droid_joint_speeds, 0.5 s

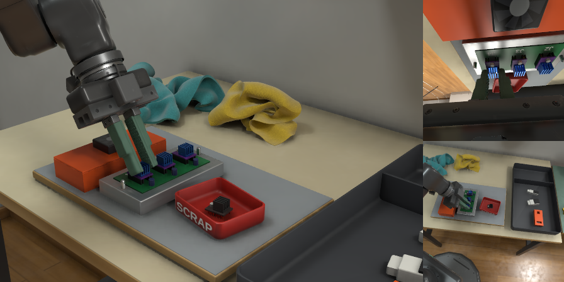R joints -31 36 118 -53 43 141, 450 43 67, 23 -50 -83, 91 42 0, 15. Torso joints 418. Camera 270 -677 431, 33 85 -41, 93 -37 0

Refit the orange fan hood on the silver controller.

[0.00, -0.01, 0.00, 0.00, 0.00, -0.01, 0.74, 0.000]
